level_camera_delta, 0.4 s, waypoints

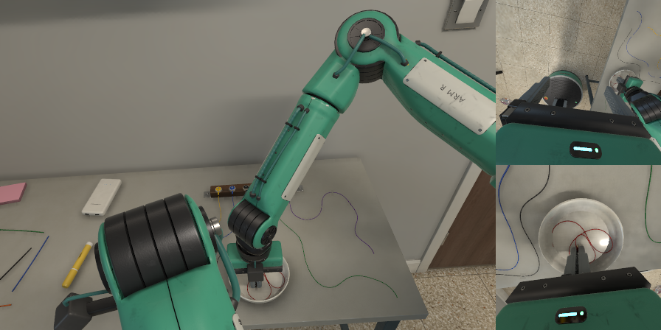R -22 701 393, -1 100 0, 100 1 3, 3. L -82 427 153, 0 100 0, -4 0 100, 110. Camera 722, -4 66 75, 100 6 0

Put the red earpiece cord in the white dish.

R500500500500500500519 L500500500500500500500
